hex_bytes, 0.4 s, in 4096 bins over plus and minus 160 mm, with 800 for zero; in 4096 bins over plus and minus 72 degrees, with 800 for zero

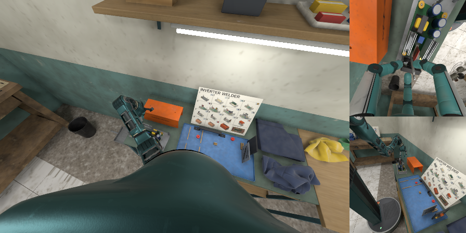R -238 683 416, -7 100 -1, -54 -5 -84, 27, tips 0 -22 152, 19 11 152, -19 11 152. Base. Camera 843, 0 84 54, 100 0 0

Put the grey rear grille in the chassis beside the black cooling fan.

C3F6AF7C181880C9CAFFF8008477E97B77D97DA8497D27D8800800800
